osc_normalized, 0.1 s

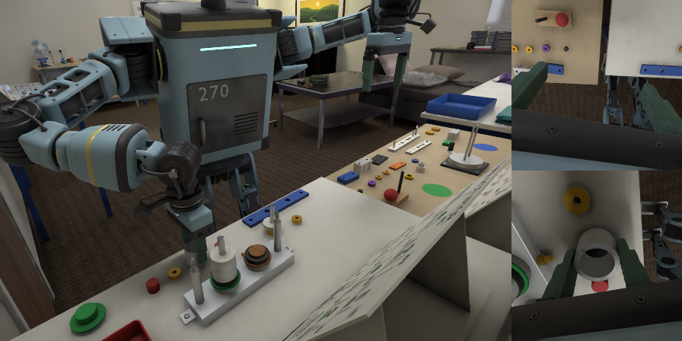R 406 -259 31, 0 0 -100, -98 -17 0, 45. L 394 298 313, 0 0 -100, 0 -100 0, 110. Base. Camera 900 -380 462, -78 44 -45, 51 86 -4

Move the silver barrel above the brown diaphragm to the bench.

[0.000, 0.000, 0.000, 0.000, 0.000, 0.000, 0.36, 0.000, 0.000, 0.000, 0.000, 0.000, 0.000, -1.00, 0.000, 0.000, 0.000]
